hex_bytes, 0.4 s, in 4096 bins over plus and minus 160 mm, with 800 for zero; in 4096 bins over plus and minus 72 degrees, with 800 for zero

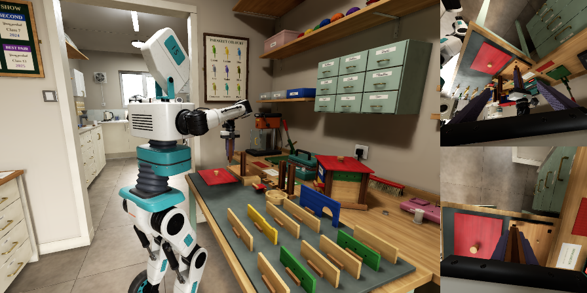R 69 330 1351, 0 100 -1, 94 0 34, 26. L -132 146 1419, 66 68 -31, 42 0 91, 128. Base. Camera 1240, 0 20 98, 100 0 0

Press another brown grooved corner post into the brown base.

81B7F58D3800800800FFF800800800800800800000800800800
